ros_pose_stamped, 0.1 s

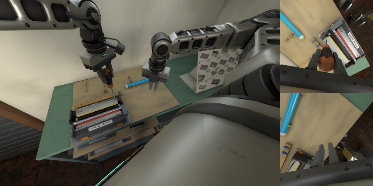R 310 -293 149, 1 0 -100, -86 -50 -1, 13. L 423 -121 230, -2 -1 -100, -40 92 0, 33. Base. Head -38 51. Camera 100 -46 498, 50 -38 -78, -61 -79 0
right_pose: {position: {x: 0.3104, y: -0.2926, z: 0.1489}, orientation: {x: -0.867, y: 0.498, z: -0.002, w: 0.003}}
right_gripper: {position: 0.0127}
left_pose: {position: {x: 0.4232, y: -0.1211, z: 0.2296}, orientation: {x: 0.205, y: -0.979, z: 0.001, w: 0.008}}
left_gripper: {position: 0.0328}
base: {forward: 0.0000, left: 0.0000, turn_left: 0.000}
head: {pan: -0.656, tilt: 0.894}

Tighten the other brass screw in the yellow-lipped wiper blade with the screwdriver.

right_pose: {position: {x: 0.3103, y: -0.2927, z: 0.1487}, orientation: {x: -0.867, y: 0.498, z: -0.002, w: 0.003}}
left_pose: {position: {x: 0.4232, y: -0.1211, z: 0.2286}, orientation: {x: 0.436, y: -0.900, z: 0.003, w: 0.008}}
left_gripper: {position: 0.0003}
